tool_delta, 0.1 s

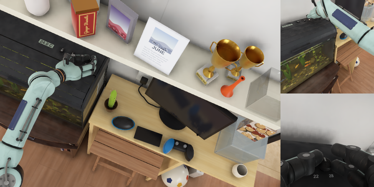R -20 1102 633, 60 40 69, 80 -26 -54, 12, tips 0 -18 176, 15 15 177, -15 17 178. L -525 980 262, 82 40 41, 47 -8 -88, 152, tips 0 92 177, 15 -91 178, -15 -91 178. Camera 2243, 18 90 40, 98 -19 0

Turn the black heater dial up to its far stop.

R499500501492499503498t500502499i500500500m500499500 L500500500
